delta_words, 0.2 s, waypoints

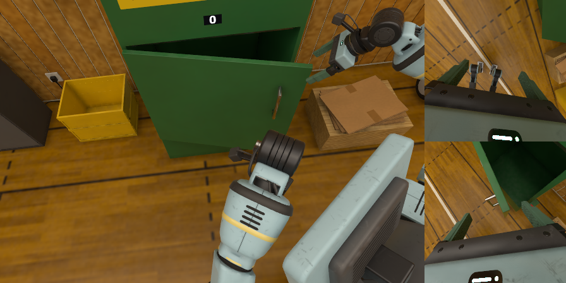R 291 618 598, -55 81 21, 35 0 94, 110. L 103 639 209, 0 100 0, 63 0 78, 110. Camera 1567, -4 88 48, 100 5 0

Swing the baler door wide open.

R left 3 down 5 ccw 1 L right 0
